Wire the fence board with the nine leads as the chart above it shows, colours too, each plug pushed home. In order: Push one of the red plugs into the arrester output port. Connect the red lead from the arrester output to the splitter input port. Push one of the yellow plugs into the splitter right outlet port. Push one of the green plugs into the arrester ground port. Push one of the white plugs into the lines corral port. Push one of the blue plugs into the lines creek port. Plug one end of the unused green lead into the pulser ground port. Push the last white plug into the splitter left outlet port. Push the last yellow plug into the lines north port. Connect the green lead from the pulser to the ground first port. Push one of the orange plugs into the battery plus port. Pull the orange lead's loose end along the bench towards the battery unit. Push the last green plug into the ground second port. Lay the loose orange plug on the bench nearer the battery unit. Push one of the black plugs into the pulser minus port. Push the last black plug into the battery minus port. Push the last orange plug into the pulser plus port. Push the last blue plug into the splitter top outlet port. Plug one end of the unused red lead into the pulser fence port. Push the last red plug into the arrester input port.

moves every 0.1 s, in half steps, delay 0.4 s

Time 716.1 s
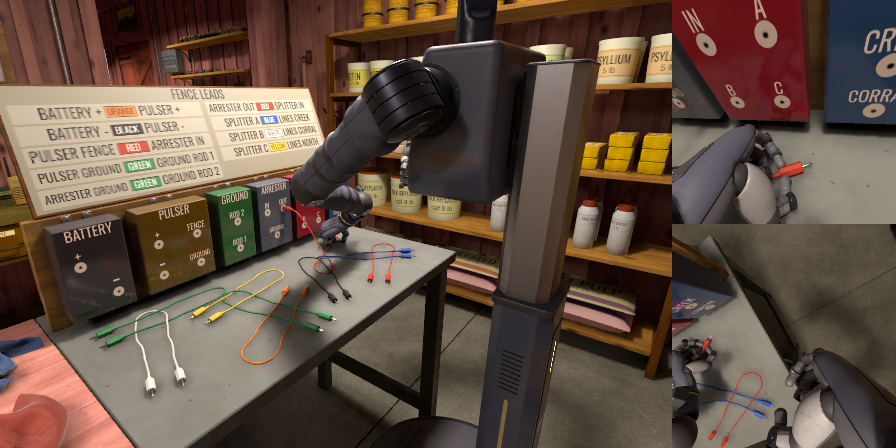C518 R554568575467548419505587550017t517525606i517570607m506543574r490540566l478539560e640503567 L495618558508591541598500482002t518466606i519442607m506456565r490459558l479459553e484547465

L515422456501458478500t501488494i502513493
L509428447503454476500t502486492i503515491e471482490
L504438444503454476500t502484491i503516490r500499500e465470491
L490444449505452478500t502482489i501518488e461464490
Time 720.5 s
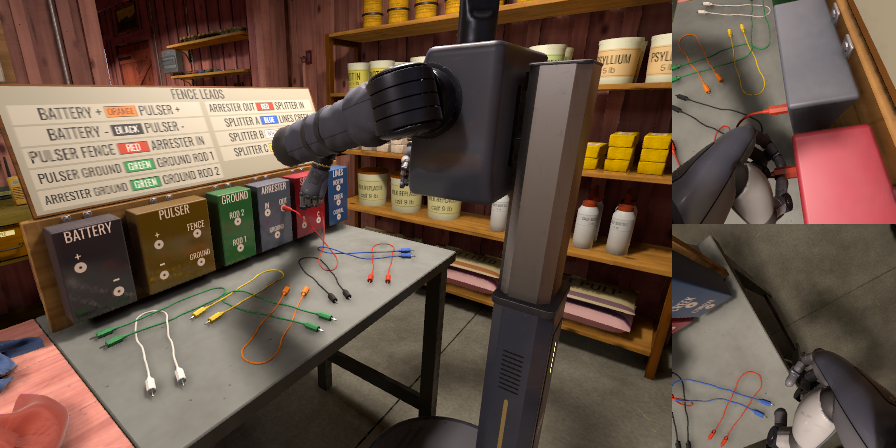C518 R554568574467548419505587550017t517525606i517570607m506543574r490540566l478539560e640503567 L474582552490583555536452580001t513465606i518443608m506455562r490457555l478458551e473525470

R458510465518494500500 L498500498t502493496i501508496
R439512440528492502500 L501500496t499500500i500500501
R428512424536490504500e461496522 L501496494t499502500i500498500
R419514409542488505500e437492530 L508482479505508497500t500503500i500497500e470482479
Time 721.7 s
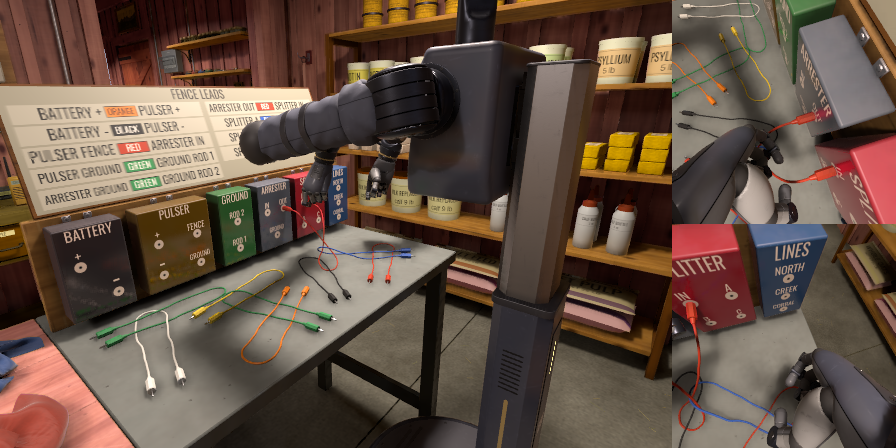C518 R522576540474584453485545588017t517525607i517570607m506543574r490540566l478539560e610502578 L482573536506577563547442567016t515475606i517431607m506456567r490458559l478459553e459521456

R395514482525488516500 L457498376512540480500m500500501l501501502
R419512495518492510500 L433498384513544476500r500500502
R442508502513496507500 L422496396511546476500r500500502
R471504504 L426496407511542478500
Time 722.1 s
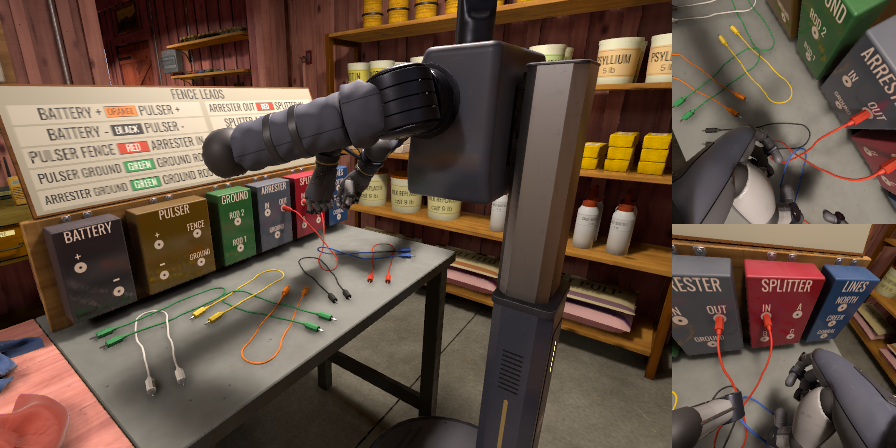C518 R501580527467591474472517594017t517525607i517570607m506543574r490540566l478539560e573509575 L489570513523571566553434553016t516475606i517431608m506457573r490459563l478460557e448523430

R493502505 L435496419508538481500
L450498434505530485500
L465498454504522489500
L483500476501512494500
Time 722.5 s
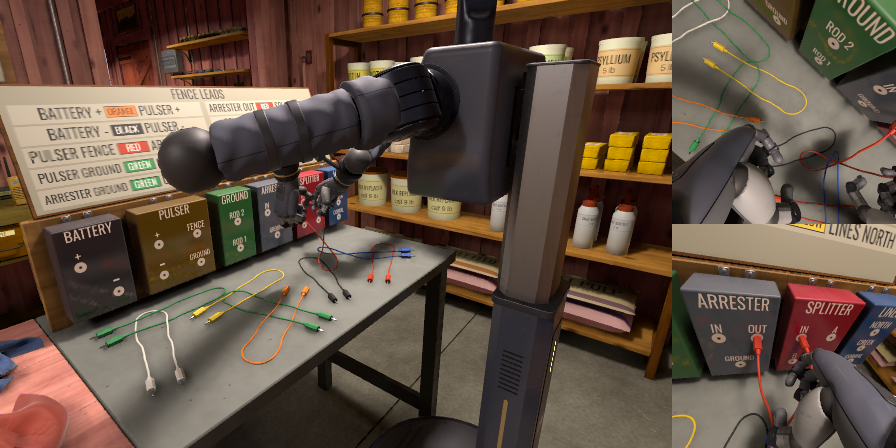C518 R481582525461591485465500594017t517525607i517570607m506543574r490540566l478539560e557512567 L475569485557557558553420527016t517475606i517431608m506457574r490460565l479461559e448519388

hold
L500500500
hold
B500500501
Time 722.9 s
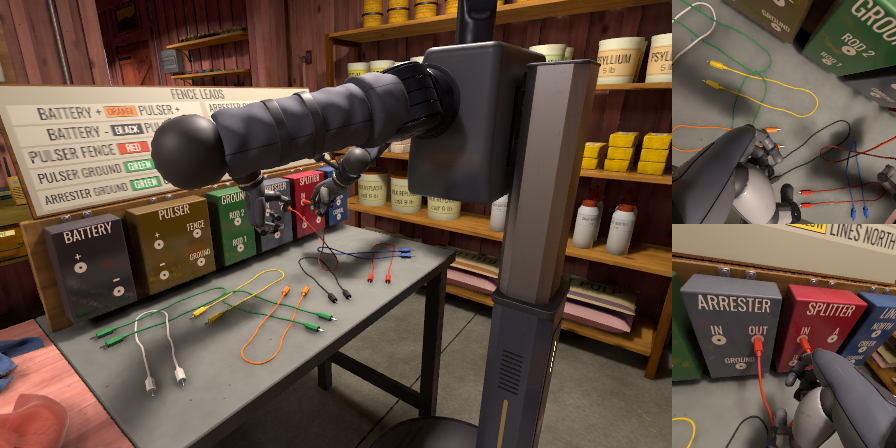C518 R481582525461591485465500594017t517525607i517570607m506543574r490540566l478539560e556512567 L466569471573548548548413513016t517475606i517431608m506457574r490460566l479461559e453515372

B500500506
B500500517
B500500531
R498500498500498500500 L501500496 B500500543
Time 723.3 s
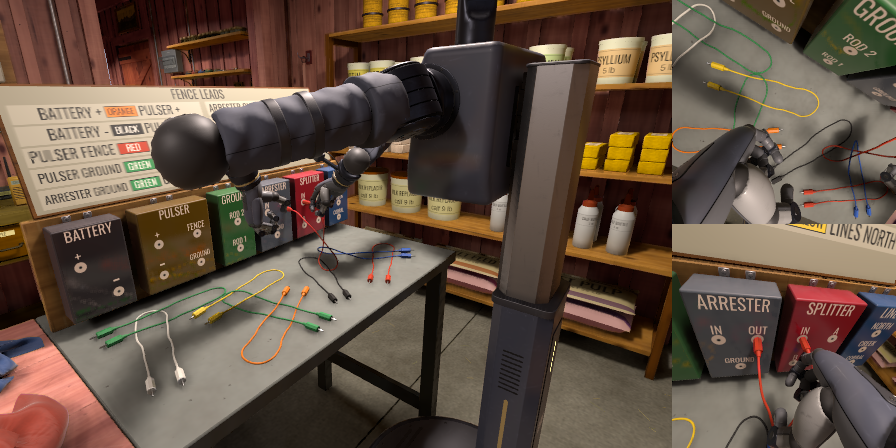C518 R481583525461591485465500594017t517525607i517570607m506543574r490540566l478539560e556512567 L466569471574548547548413513016t517475606i517431608m506457574r490460566l479461559e454515372

R497500495 B500500552
B500500560
L500500498 B500500568
B500500573
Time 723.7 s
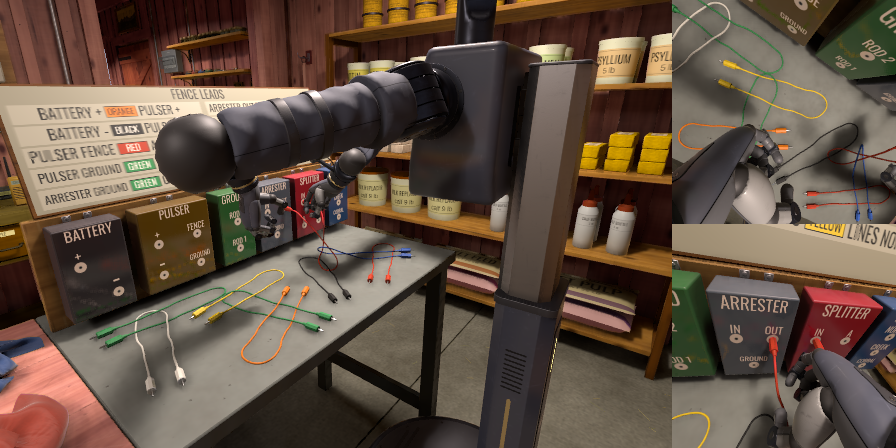C518 R476583519462591482459500591017t517525607i517570607m506543574r490540566l478539560e550512566 L464569464571549552547414516016t517475606i517431608m506457574r490460566l479461559e457515366

R500498498 B499500576
B499500576
B499500575
B500500572
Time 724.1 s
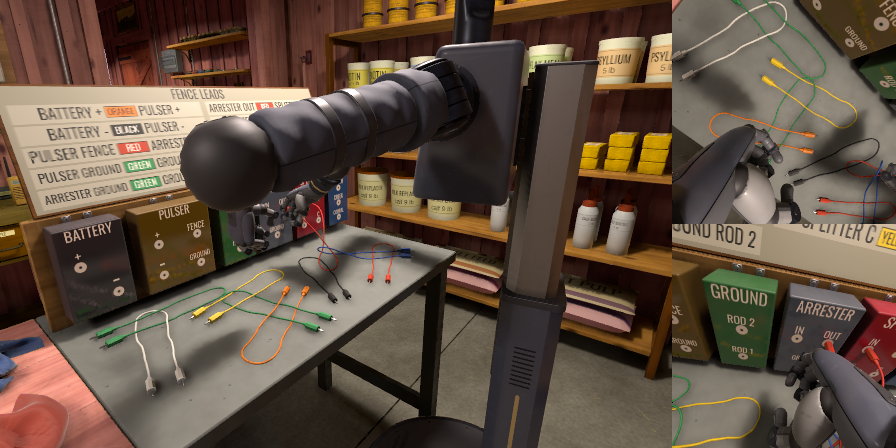C518 R464583502465591476444500583017t517525607i517570607m506543574r490540566l478539560e529512560 L462569446561548562544413524016t517475606i517431608m506457574r490460566l479461559e472515346

B500500567
B500500560
B499500550
R502500502 B499500540
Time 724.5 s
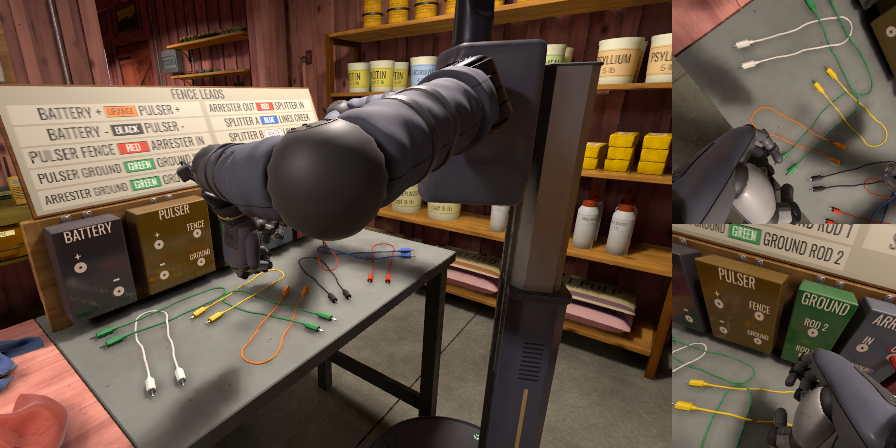C518 R453582471473591468425500566017t517525607i517570607m506543574r490540566l478539560e503512546 L465569417543548576537413534016t517475606i517431608m506457574r490460566l479461559e497515325

B499500529
R501500504 L499498504 B500500517
R499500506
L497500504
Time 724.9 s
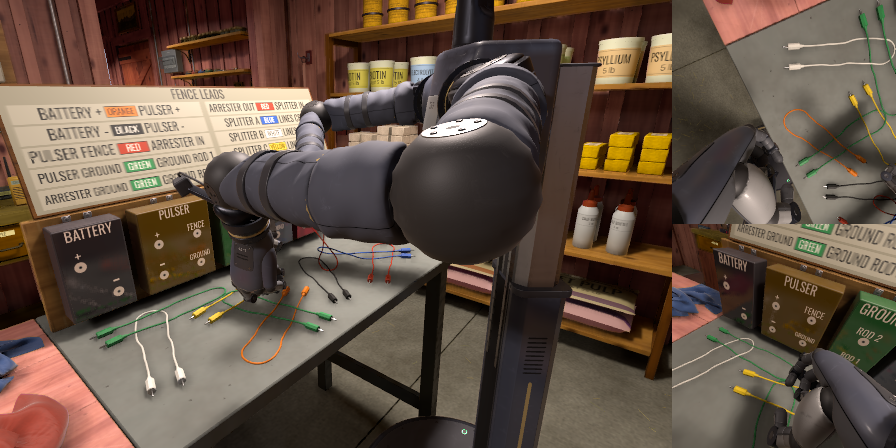C518 R449582450478591464415500552017t517525607i517570607m506543574r490540566l478539560e485512531 L471569398530548582530413540016t517475606i517431608m506457574r490460566l479461559e520515313

R500500502
hold
hold
hold
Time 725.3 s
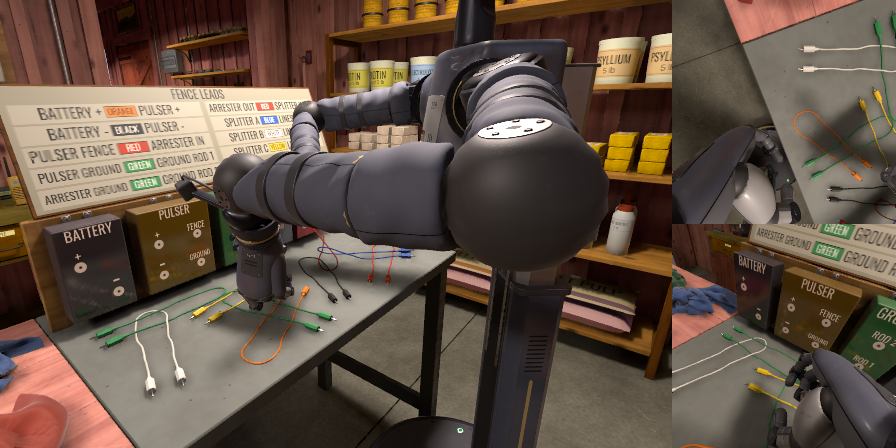C518 R449582445480591463412500548017t517525607i517570607m506543574r490540566l478539560e480512526 L473569394526548584528413541016t517475606i517431608m506457574r490460566l479461559e528515310

hold
hold
R481510502
R459520502
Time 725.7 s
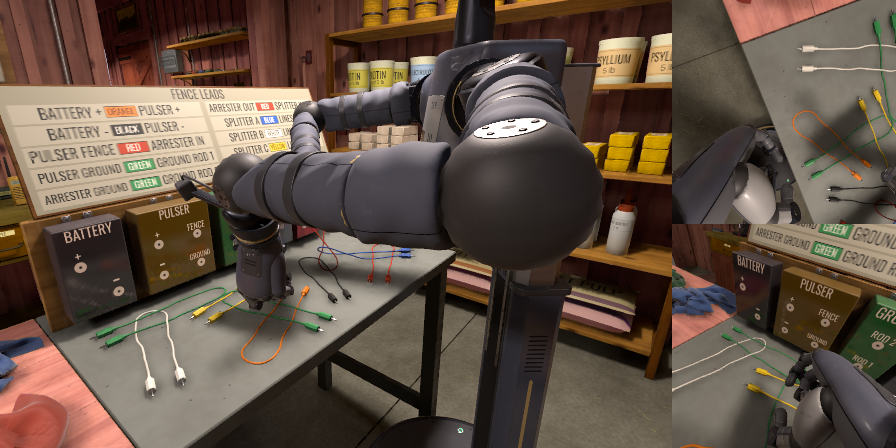C518 R449582445480591463412500548017t517525607i517570607m506543574r490540566l478539560e480512526 L473569394526548584529413541016t517475606i517431608m506457574r490460566l479461559e527515310

R436532503
R422542504
R413554504
R411562504
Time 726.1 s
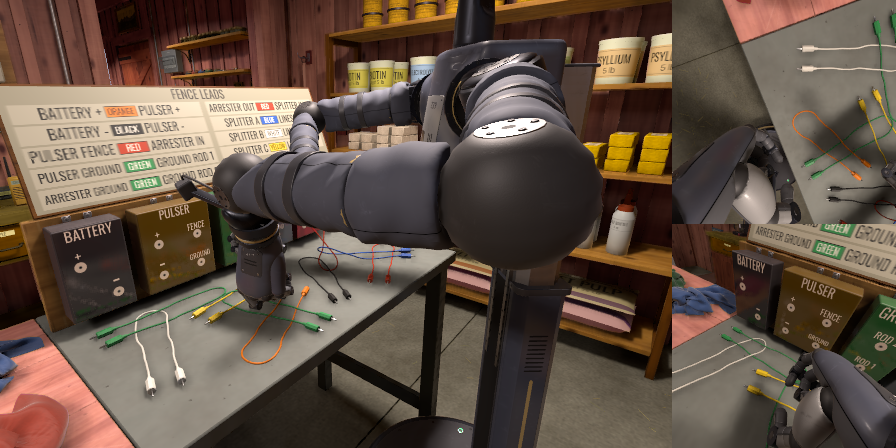C518 R446584445480591463412500548017t517525607i517570607m506543574r490540566l478539560e480512526 L473569394526548584529413541016t517475606i517431608m506457574r490460566l479461559e527515310

R426568503500502502500
R447568501
R471562502
R489548502
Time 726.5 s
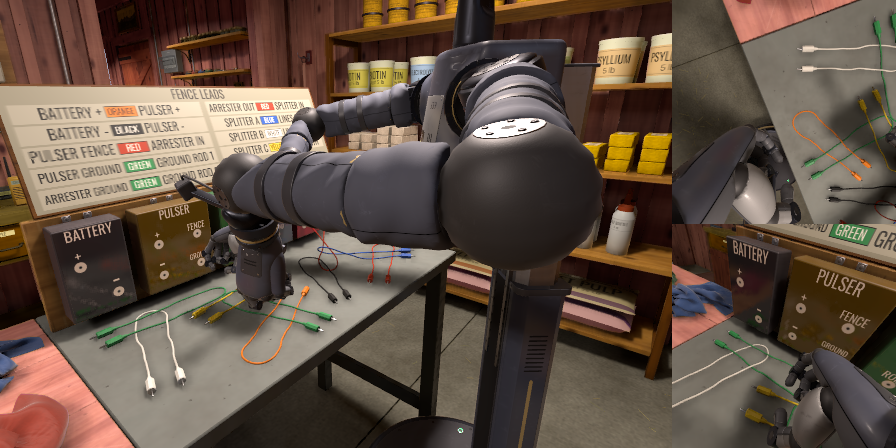C518 R429594446480591463412500548017t517525607i517570607m506543574r490540566l478539560e480516523 L473569394526548584528413541016t517475606i517431608m506457574r490460566l479461559e527515310

R500528500500500500500
hold
hold
hold
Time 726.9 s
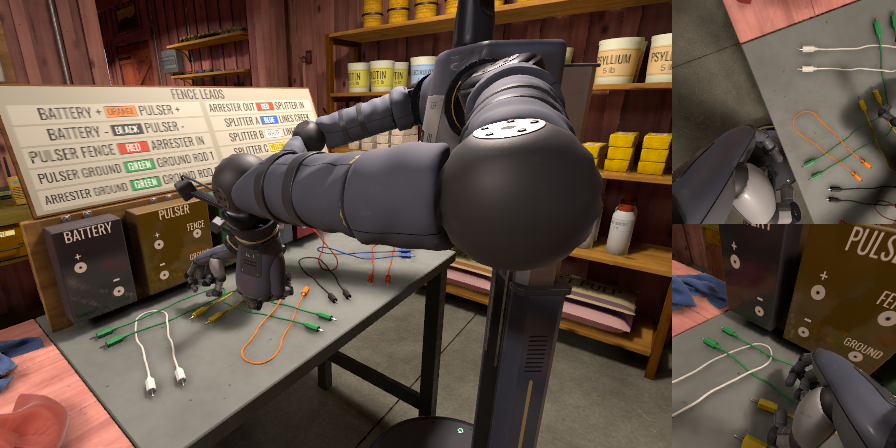C518 R419608446480591463413500549017t517525607i517570607m506543574r490540566l478539560e480525516 L473569394526548584528413541016t517475606i517431608m506457574r490460566l479461559e527515310

R497508495500496500500t500501500
R491518492500492500500t501506498i501495498m500500499r500500499l501500499
R492528490500490500500t501503500i500497500m500500501r500500501l501500500
R493530492500492500500t500505499i500495499m500500499r500500499
R496526497t501511496i501490496m500500497r500501498l500501498
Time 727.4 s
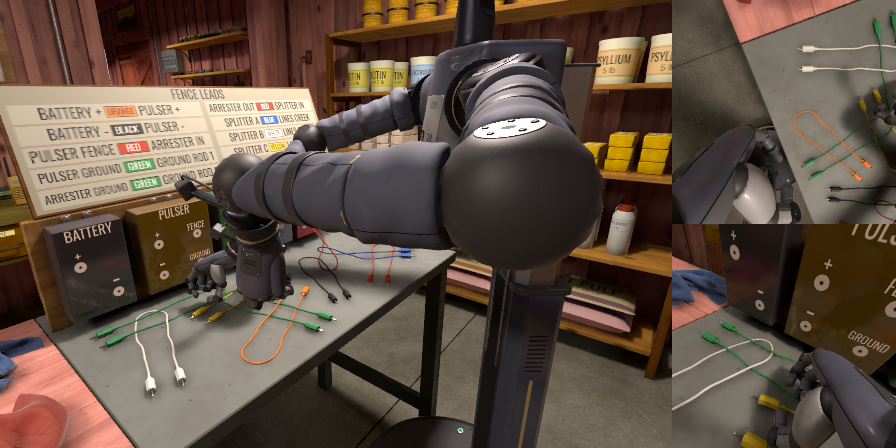C518 R419610446480591463413500549017t517525607i517570607m506543574r490540566l478539560e481527515 L473569394526548584528413541016t517475606i517431608m506457574r490460566l479461559e527515310

R498518500500498502500t500499500i500498500m500501500r500501500l500501500
Rt501505498i501494498m500500499r500500499l500500499
R502504500t500494502i499505503m500500502r500500502l500500501
Rm500500502r500499501l500499501
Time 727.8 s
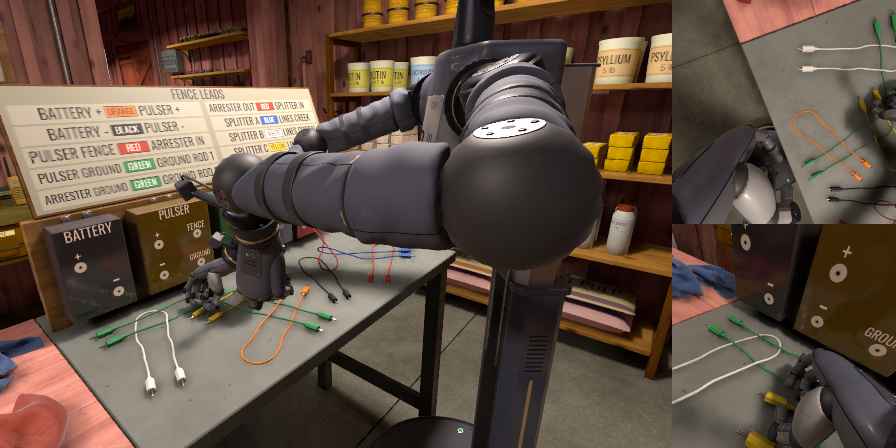C518 R418615445482591462410500543011t517529606i518566607m506543574r490540566l479539559e481530513 L473569394526548584528413541016t517475606i517431608m506457574r490460566l479461559e527515310

Rt499495502i499506503
Ri499502501
Rt500503500i501496500
Rt500505500i501495500
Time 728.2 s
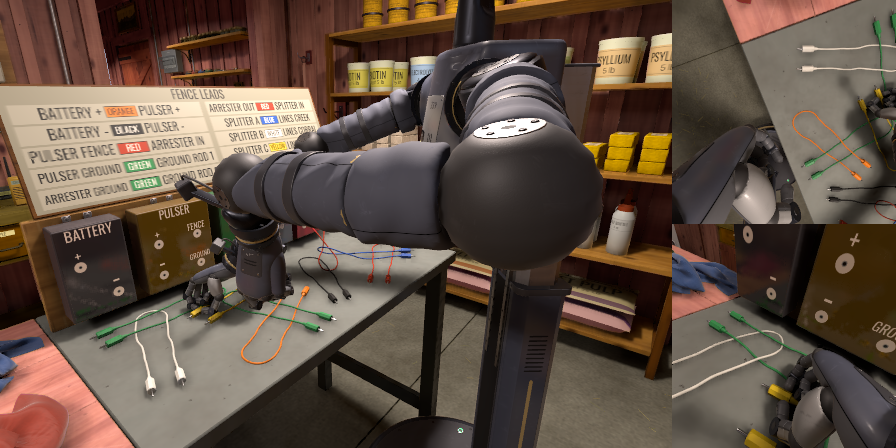C518 R417618444482591462409500542004t518533604i518561605m506544572r490541565l479539558e482532512 L473569394526548584528413541016t517475606i517431608m506457574r490460566l479461559e527515310

Ri500495500
Ri500495500
Ri500495500
Ri500499500
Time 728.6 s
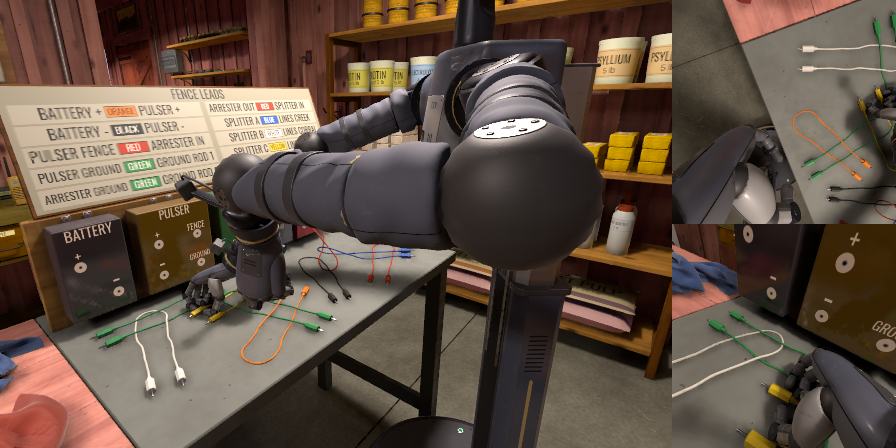C518 R417618444482591462409500542011t517529606i517565608m506544574r490540566l479539560e482532512 L473569394526548584528413541016t517475606i517431608m506457574r490460566l479461559e527515310

Rt501503498i501495497m500500499r500500499l500500499
R500500500t501509496i502490495m500500497r500500497l501500498
Rt502512494i503487493l501500497
Rm500500497r500500497
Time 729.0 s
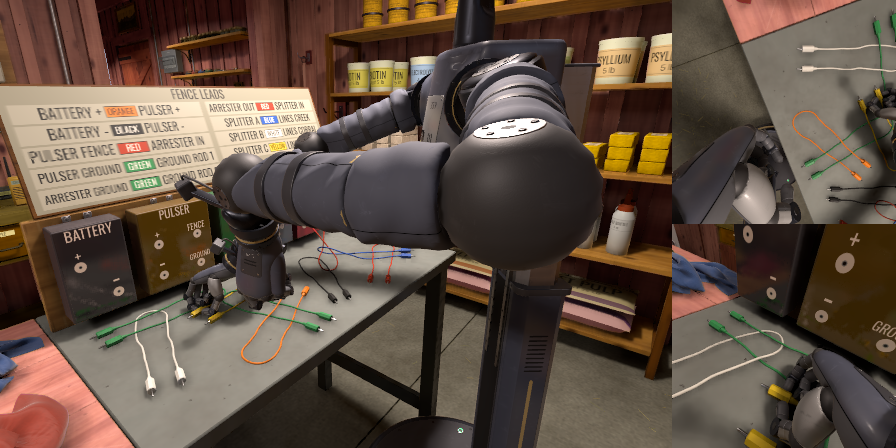C518 R417618444482591462409499542004t517533607i518560608m506544574r490540566l479539560e482532512 L473569394526548584528413541016t517475606i517431608m506457574r490460566l479461559e527515310

Rt501512494i501488493m500500497r500500497l501501497
Rm500500497r500500497
Rm500500497r500500497l500500498
Rm500500497r500500497l500500498
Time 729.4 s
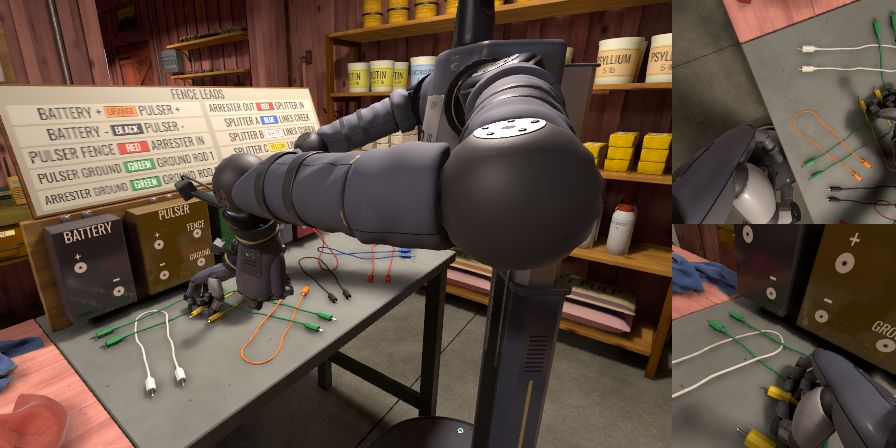C518 R417618444482591462409500542002t518534606i519558607m507544573r490540564l479539558e482532512 L473569394526548584528413541016t517475606i517431608m506457574r490460566l479461559e527515310

hold
R500498500t502514493i501485492m500500497r500501498l500501498
R500488500498504498500t503519489i502481487m500500497
R502474500498510498500t504520488i503480486
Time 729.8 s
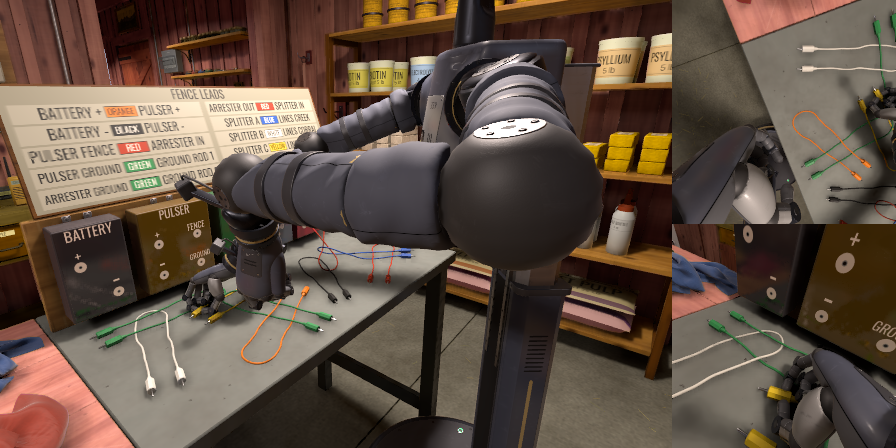C518 R417618444482591462409500542001t517534605i520558608m507544569r490540561l479540555e482532512 L473569394526548584528413541016t517475606i517431608m506457574r490460566l479461559e527515310

R507454504499518496500i503480486m500501498r500501499l500501499
R517436506497526493500e489462512
R537420516495532493500e492454529
R560414527494534491500t503521488r499501499l500501499e497452544
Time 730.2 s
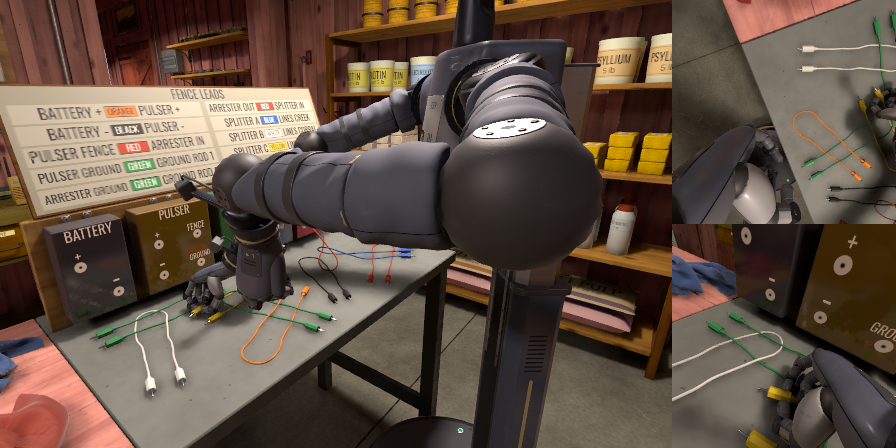C518 R417616444482591462410501544001t517535606i520557608m507544564r490540558l479540552e481531512 L473569394526548584528413541016t517475606i517431608m506457574r490460566l479461559e527515310

R577418535494534491500
R588426539495532493500
R593436544495530493500
R594444550496530491500
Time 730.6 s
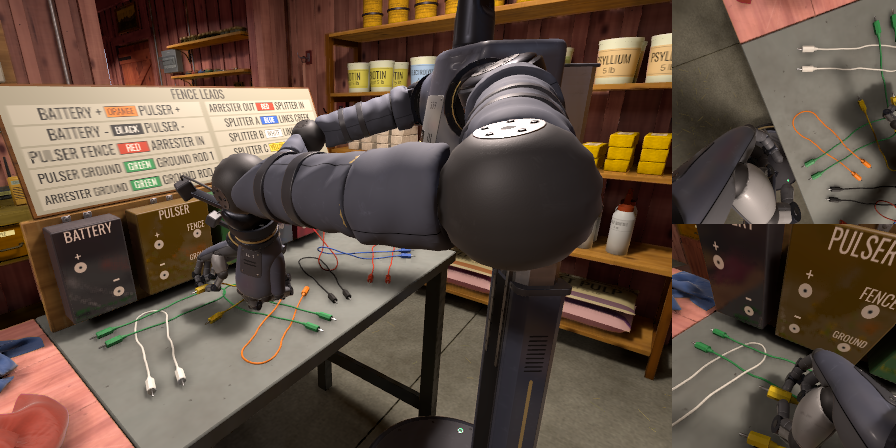C518 R423602447478590463421506561001t517535606i519557608m507545563r490541557l478541552e480524516 L473569394526548584528413541016t517475606i517431608m506457574r490460566l479461559e527515310

R592454560496530489500
R590462568497532487500
R588474576497534485500
R587484582495534483500
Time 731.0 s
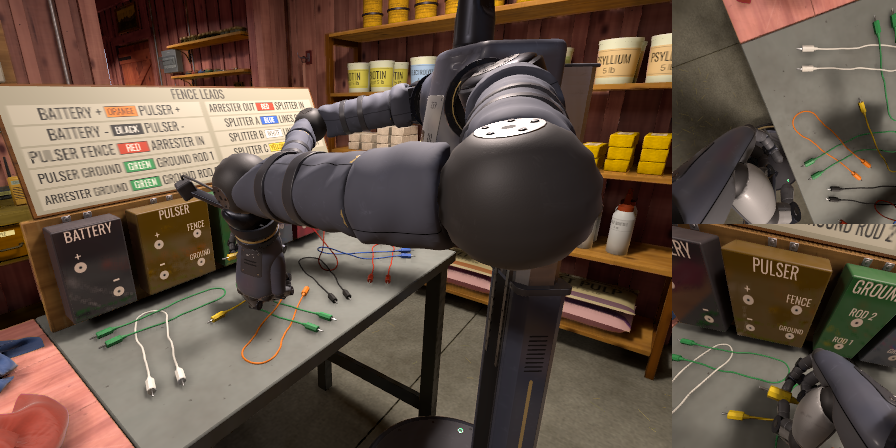C518 R442586456474590465438513578001t517535606i519557608m507545563r490542556l478542551e481517526 L473569394526548584528413541016t517475606i517431608m506457574r490460566l479461559e527515310

R584494587496534479500
R579498590497532475500
R577500592496530472500
R579502592494530472500
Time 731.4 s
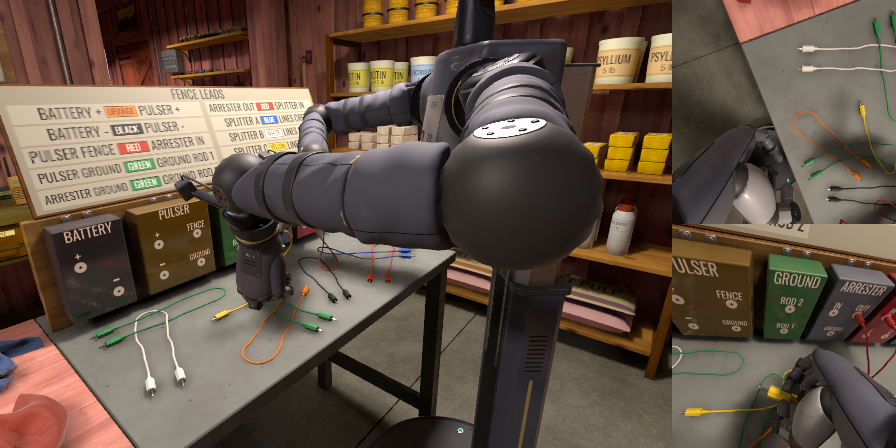C518 R461579471475591468460520590001t517535606i519557608m507545563r490542556l478542551e486515538 L473569394526548584528413541016t517475606i517431608m506457574r490460566l479461559e527515310

R579502592494530472500
R577500592491528476500
R574502593490530479500
R572508595489530485500
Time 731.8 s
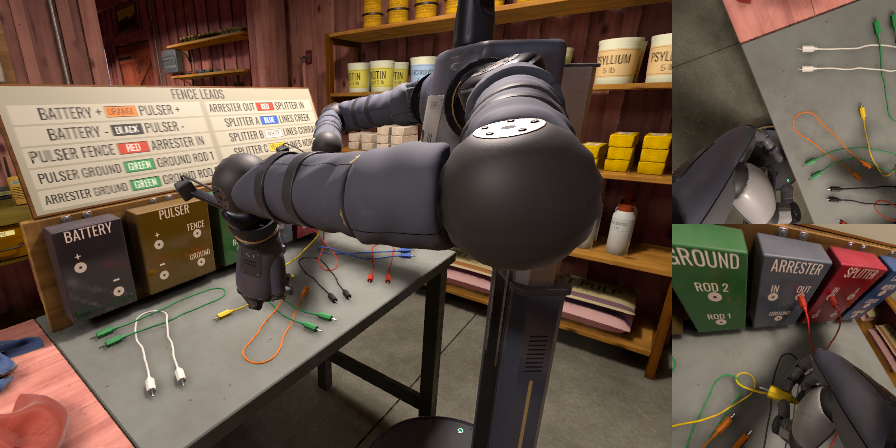C518 R479578490484594470486528595001t517535606i519557608m507545563r490542556l478542551e498514555 L473569394526548584528413541016t517475606i517431608m506457574r490460566l479461559e527515310

R563516597489532494500
R550528603491534502500
R528542602496534509500
R508556600499532516500
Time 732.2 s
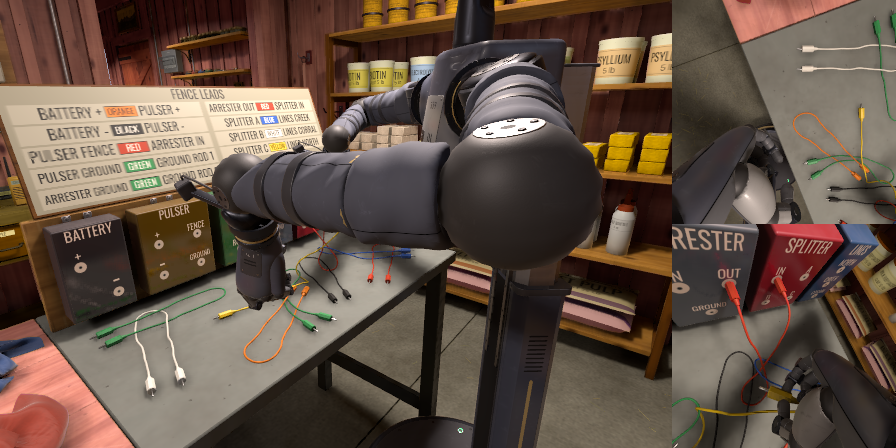C518 R496579510493594465513535593001t517535606i519557608m507545563r490542556l478542551e521511572 L473569394526548584528413541016t517475606i517431608m506457574r490460566l479461559e527515310

R486564597502532521500
R472564592505536526500
R464556582510544531500
R461544569513548535500
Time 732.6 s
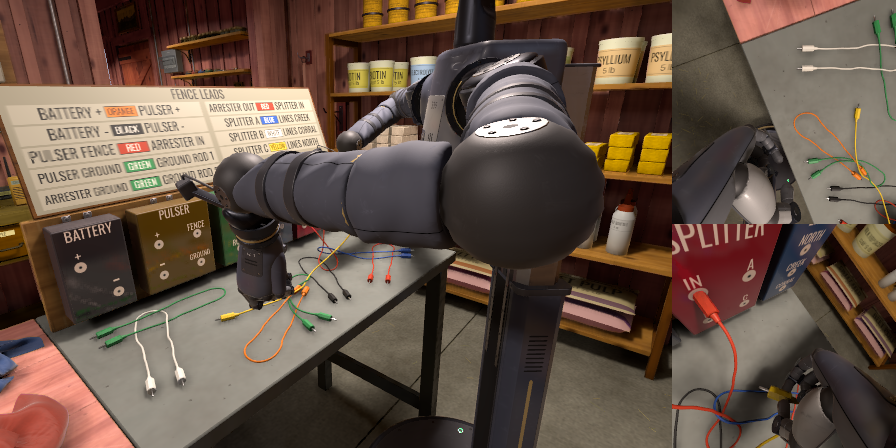C518 R504586532480591463534542584001t517535606i519557608m507545563r490542556l478542551e553504581 L473568394526548584529413541016t517475606i517431608m506457574r490460566l479461559e527515310

R461528549512544531500
R467516532508534522500
R479506514504520511500
hold
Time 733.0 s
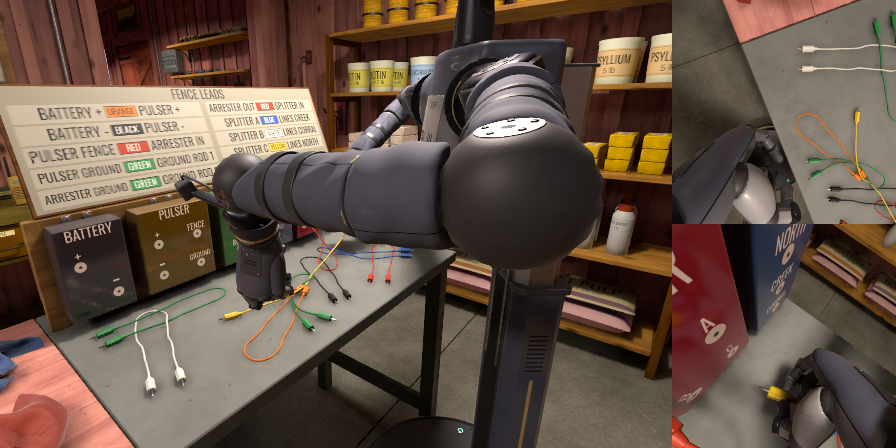C518 R497599552453585477548546574001t517535606i519557608m507545563r490542556l478542551e560502581 L473569394526548584528413541016t517475606i517431608m506457574r490460566l479461559e527515310

hold
R502500500
R500500502
R497500505498500498500
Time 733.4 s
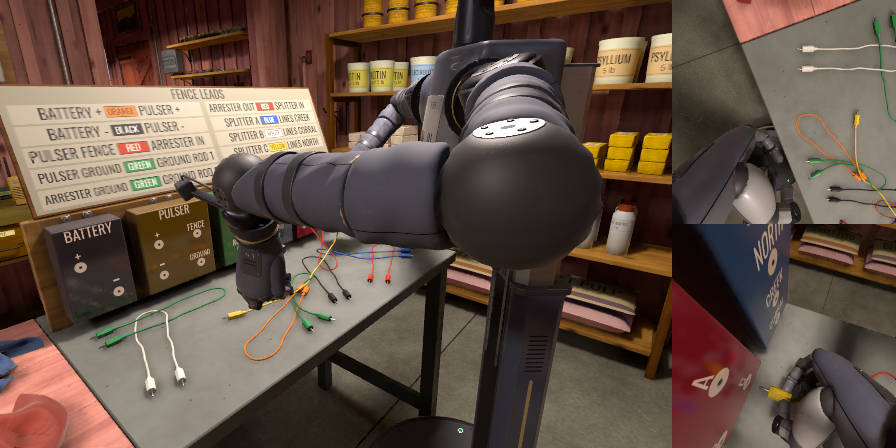C518 R491602558438578493556550566001t517535606i519557608m507545563r490542556l478542551e556504581 L473569394526548584528413541016t517475606i517431608m506457574r490460566l479461559e527515310

R492498509497500495500
R490500510495500495500
R490500510495498495500
R490500510497498495500
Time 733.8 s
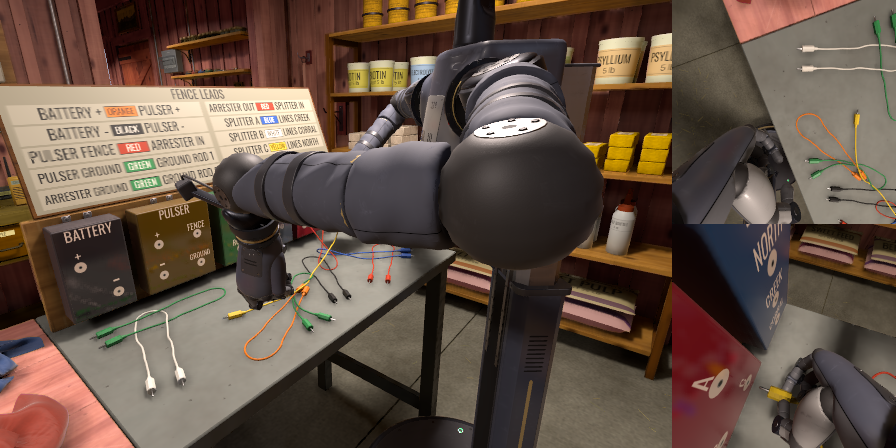C518 R491602558438578493556550566001t517535606i519557608m507545563r490542556l478542551e555505581 L473569394526548584529413541016t517475606i517431608m506457574r490460566l479461559e527515310

R490500510
R490500508
R492498507
hold
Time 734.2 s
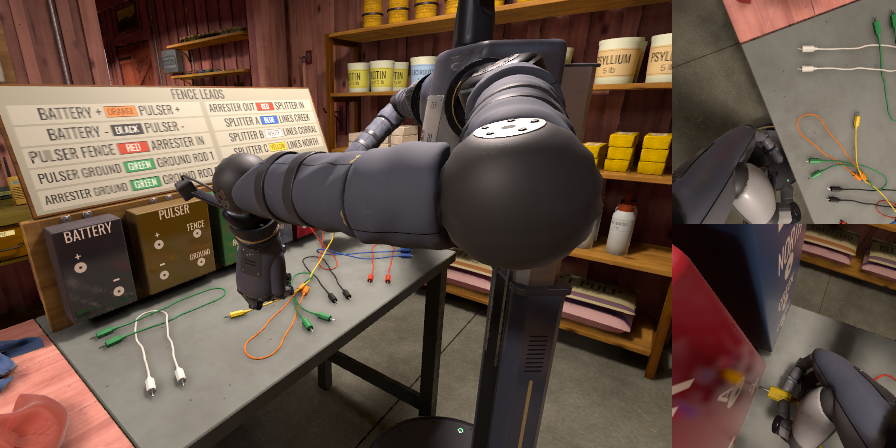C518 R489602560442581490558550564001t517535606i519557608m507545563r490542556l478542551e555504581 L473569394526548584528413541016t517475606i517431608m506457574r490460566l479461559e527515310

hold
hold
R493500505502504500500
R491500506504510503500
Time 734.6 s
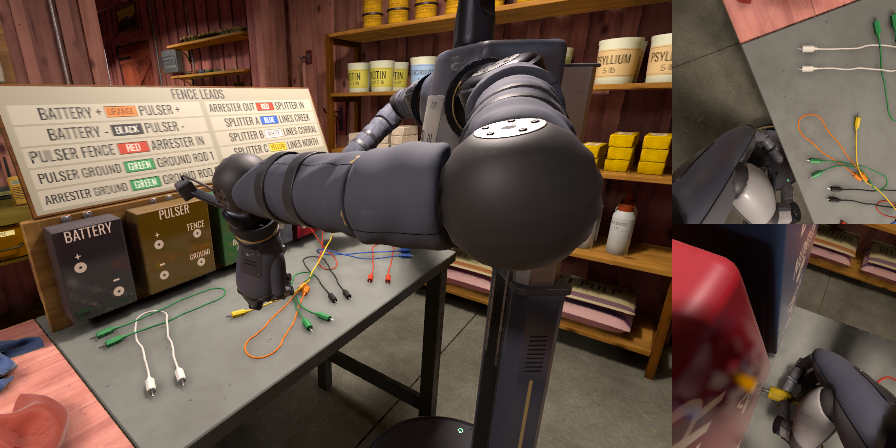C518 R487602562442581489558550564001t516535606i519557608m507545563r490542556l478542551e555505581 L473569394526548584528413541016t517475606i517431608m506457574r490460566l479461559e527515310

R488498508504516503500
R483498511504522503500
R479498514505526503500
R481498514506528501500
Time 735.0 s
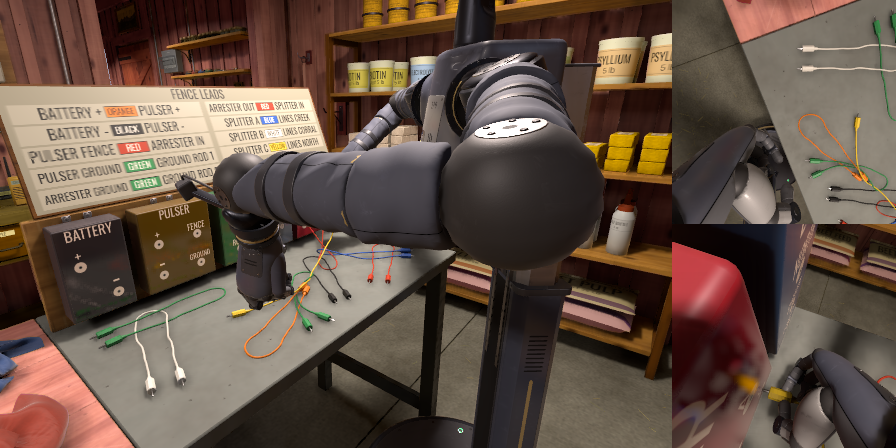C518 R487602562442581491559550563001t516535606i519557608m507545563r490542556l478542551e554505581 L473569394526548584529413541016t517475606i517431608m506457574r490460566l479461559e527515310

R478496516502520500500
R476496517500512500500
R476498517
hold
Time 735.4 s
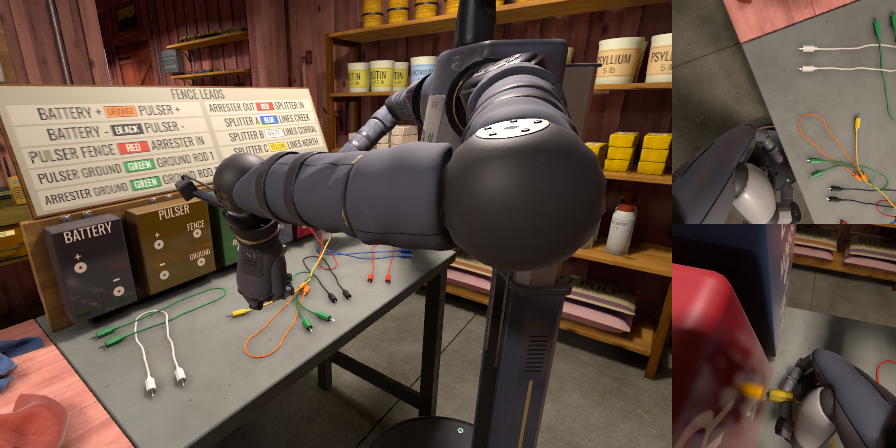C518 R485602563441580503568549554001t513535605i519557608m507545563r490542556l478542551e551507581 L473569394526548584529413541016t517475606i517431608m506457574r490460566l479461559e527515310

hold
R492496507t508519488i504480487r500501500 L500506510496488501500
R500496500t508513493i503487492m500500502r500500501l500499501 L502510519493472505500
R502496498t505501499i500501498m500499507r500499503l501499503 L507514526488458508500
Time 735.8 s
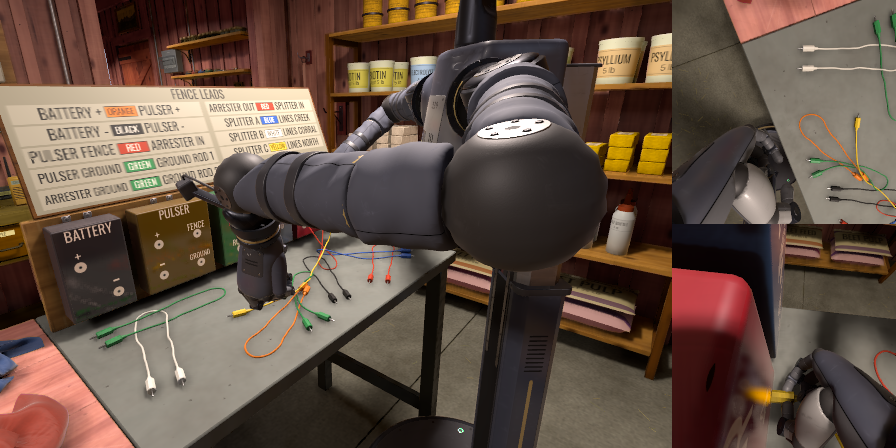C518 R484602564442581507573548549000t512536605i519557607m507545563r490542556l478542551e548508580 L473568394526548584529413541016t517475606i517431608m506457574r490460566l479461559e527515310

R505492497t504491501i499511500m500500508r500498508l501497506 L512518529484448507500
R518480494498492502500t504490501i499512500m500499508r500499505l501498507 L515520534480438506500
R535468487493482505500t503488502i499511500m500500505 L515520538478432506500
R557456483488468508500t501495500i499504500r500500502 L514518540477430503500
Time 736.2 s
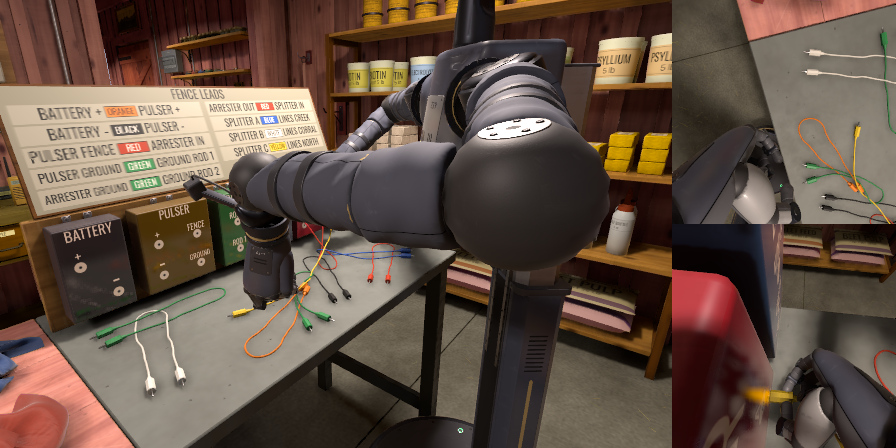C518 R484602564441581508573548549001t513535606i518557608m507545563r490542556l478542551e548508580 L473570396517551584526415546016t517475606i517431608m506457574r490460566l479461559e528515310

R571446482483456511500l500500502 L512516541477430501500
R577444482479446512500t500501499m500500501r500500502l500500501 L512514541478430499500
R576448481475440511500i500499500r500500502 L512512539478432497500e404552604
R557458490478444508500 L509510533480440496500e418528599
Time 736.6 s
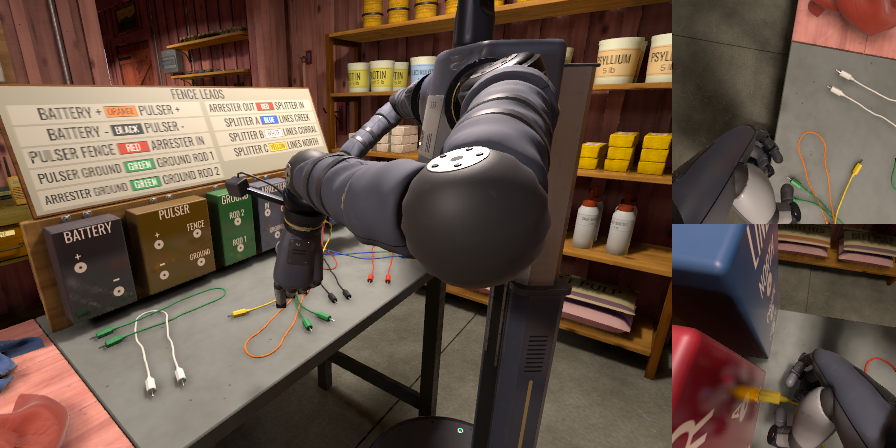C518 R489597561439579499567552554018t517524607i517570607m507544573r490541563l479539558e554504581 L475575404474564572501425566016t517475606i517431608m506457574r490460566l479461559e522519313

R539466498480452506500 L506510528485450495500e433504584
R530472504481456504500 L505510526487454493500e444490574
R522474511483460503500 L505508524488458491500e451486567
R516474514485462501500e502472488 L505506524489460492500e461484561
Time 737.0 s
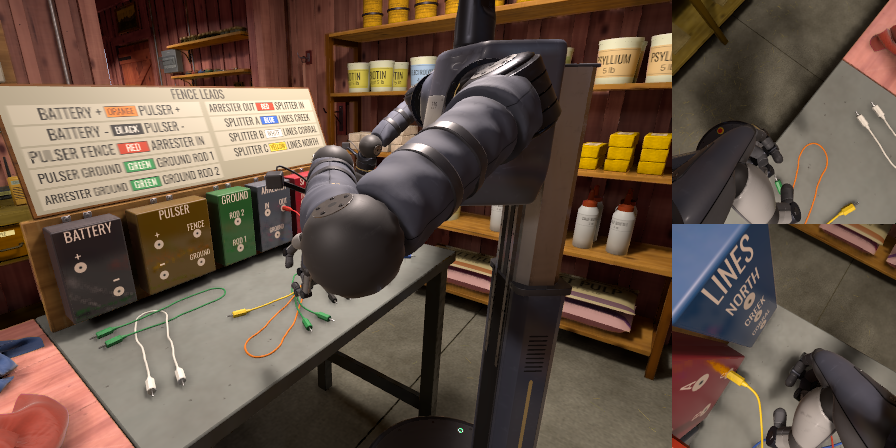C518 R506585556440571463538566565017t517524606i517569607m507544574r490540565l478539560e583488576 L476578411445573540466437569016t517475606i517431608m506457574r490460566l479461559e502532332

R512474513485462501500e511498494 L506506522491462492500e466484554
R511474515484460501500 L507508524490458490500e468478555
R508470520480454498500 L508510532489446485500e466472564
R505468524480452498500 L508512539487436483500e467466569
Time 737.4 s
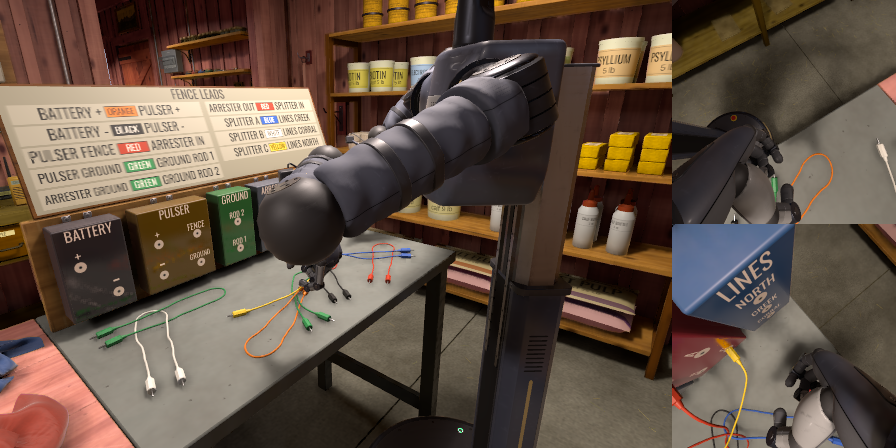C518 R512579557454563438515575565017t518524606i517569607m507544574r490540566l478539560e589475570 L477580416440579513441446560016t517475606i517431608m506457574r490460566l479461559e489531349

R502476519482460496500 L508514540490434479500e475468562
R501484513488474498500 L508518540492434478500e483478550
R501492504496488499500 L508522539496432479500e495504536
R500496498500496500500 L509526535498432479500
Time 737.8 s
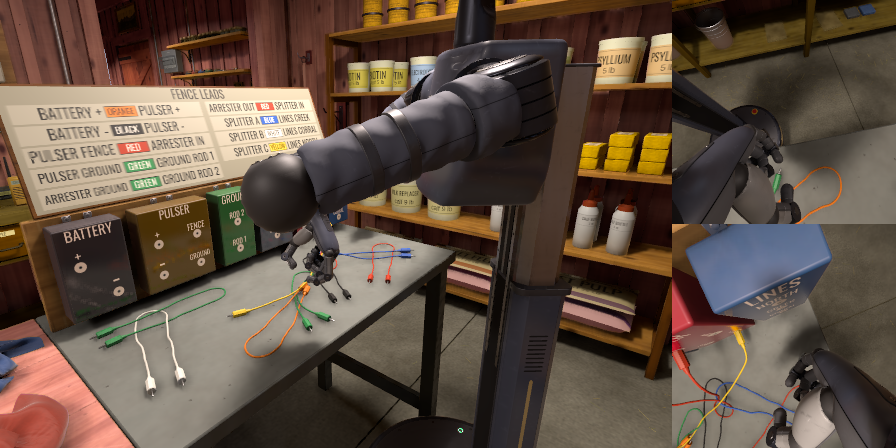C518 R515572560477554419497582556017t518524606i517569607m507544574r490540566l478539560e592478570 L479582421448584485419456538016t517475606i517431608m506457574r490460566l479461559e482526362

L511530535501434478500
L509536537505436477500
L507544534507436479500
L506552528508436481500
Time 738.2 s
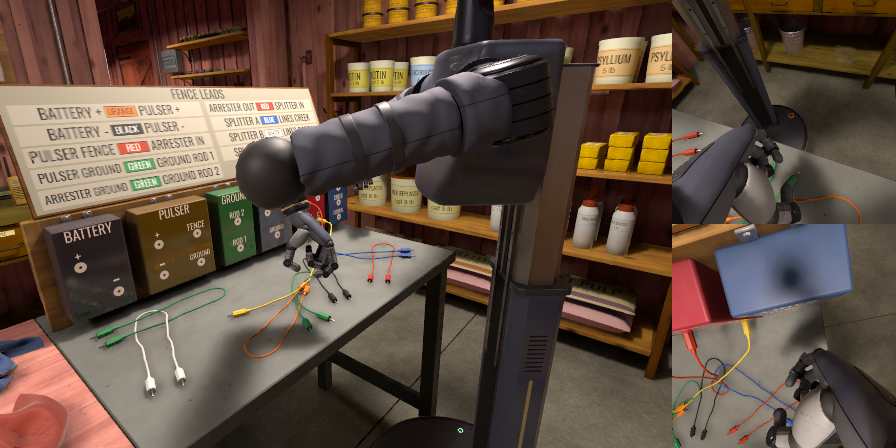C518 R516569562491549413489586549017t518524606i517569607m507544574r490540566l478539560e590482572 L482587429476589460404471494016t517475606i517431608m506457574r490460566l479461559e478522373

L504560521510442484500
L503564513509452486500
L501558504508464491500
L500544500505476495500
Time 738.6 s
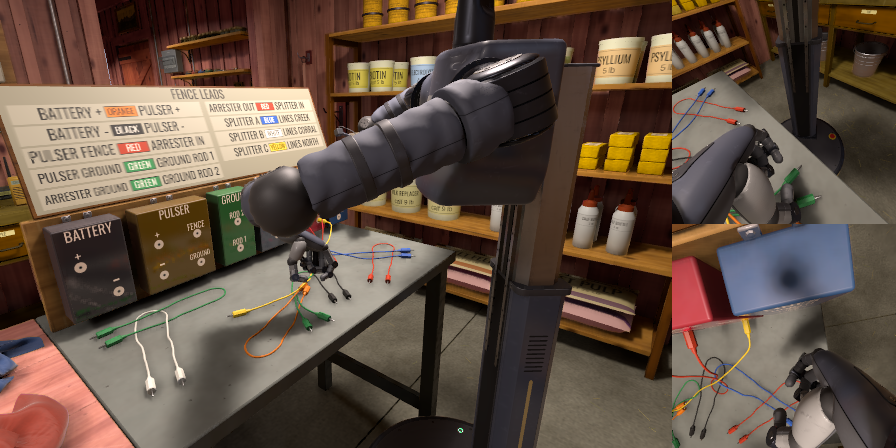C518 R516569562492549413489586549017t518524606i517569607m507544574r490540566l478539560e590482572 L485594436508591458413486453016t517475606i517431608m506457574r490460566l479461559e481532374

L500522500
L500506500502498500500
L500500500
hold
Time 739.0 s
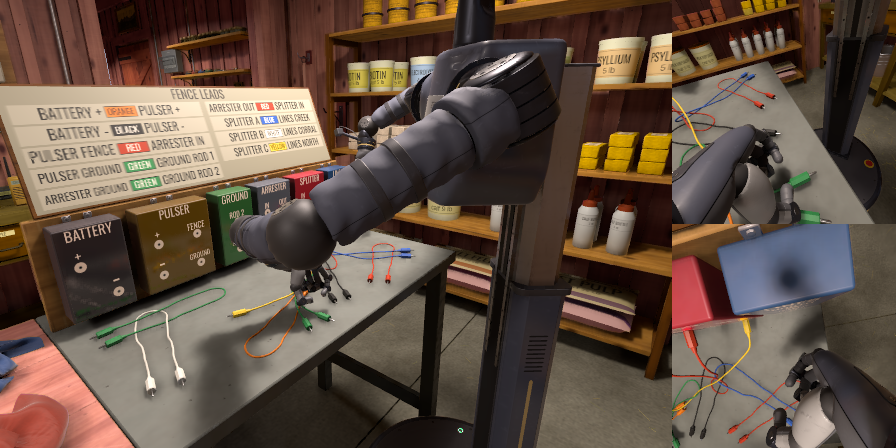C518 R516569562492549413489586550017t518524606i517569607m507544574r490540566l478539560e590482572 L487608439532590472437499422016t517475606i517431608m506457574r490460566l479461559e487542370

L504504499
L511512498
L515520495
L517526495502498500500
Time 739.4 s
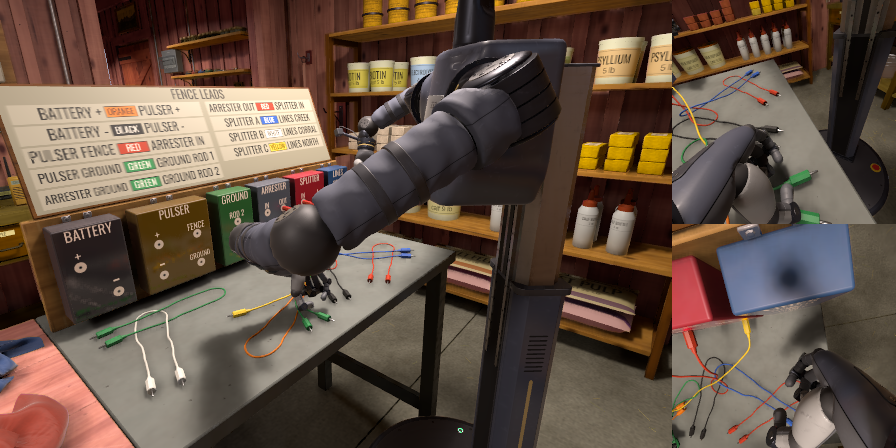C518 R516569562492549413489586549017t518524606i517569607m507544574r490540566l478539560e590482572 L487610440534591474439500421016t517475606i517431608m506457574r490460566l479461559e488544369

L513530495
L507526497
L502518500
L500508500
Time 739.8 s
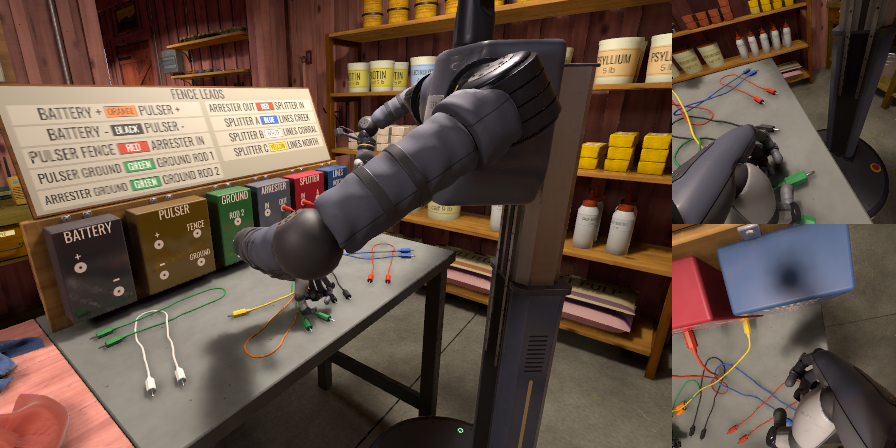C518 R516569562492549413489586549017t518524606i517569607m507544574r490540566l478539560e590482572 L489613439533591474439500421016t517475606i517431608m506457574r490460566l479461559e489545368

hold
Lt500500501
hold
L500500500t500495500i500505500
